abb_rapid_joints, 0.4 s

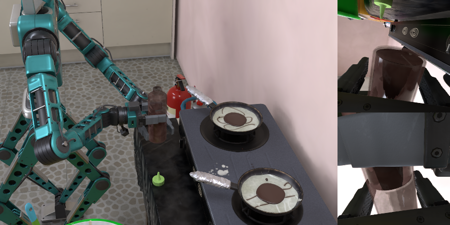R joints 2 55 -52 125 -64 -59 103, 435 -229 822, 100 0 0, 0 100 0, 69. L joints 37 -2 -74 60 -25 19 59, 427 -249 745, 21 -98 -7, 98 21 -1, 88. Torso joints 113. Camera 182 -1557 1752, 17 81 -57, 98 -19 2
T_ROB_R: MoveAbsJ [1.7,55.2,-51.7,124.7,-63.7,-59.0,102.6], vmax, fine, tool0;
T_ROB_R: g_MoveTo 69.1;
T_ROB_L: MoveAbsJ [37.0,-1.9,-74.3,60.5,-25.2,18.8,59.1], vmax, fine, tool0;
T_ROB_L: g_MoveTo 88.0;
Set_torso [113.4];

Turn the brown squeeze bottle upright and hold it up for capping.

T_ROB_R: MoveAbsJ [1.7,55.2,-51.7,124.8,-63.7,-59.0,102.6], vmax, fine, tool0;
T_ROB_R: g_MoveTo 59.5;
T_ROB_L: MoveAbsJ [36.9,-1.9,-74.4,60.6,-25.2,18.7,59.1], vmax, fine, tool0;
T_ROB_L: g_MoveTo 48.0;
